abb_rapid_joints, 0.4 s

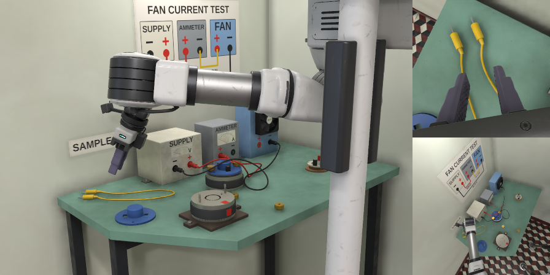R joints -61 98 100 100 109 76 93, 811 172 80, 31 29 -91, 69 -73 0, 31. Torso joints 619. Base. Camera -249 675 435, 77 -59 -24, -61 -79 -3
MoveAbsJ [-61.4,98.3,99.6,100.5,108.7,76.5,93.4], vmax, fine, tool0;
g_MoveTo 31.3;
Set_torso [619.0];
Set_base [0.0,0.0,0.0];

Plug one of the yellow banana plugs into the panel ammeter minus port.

MoveAbsJ [-55.6,96.0,101.6,87.6,109.0,77.7,89.7], vmax, fine, tool0;
Set_base [-0.1,0.0,0.0];
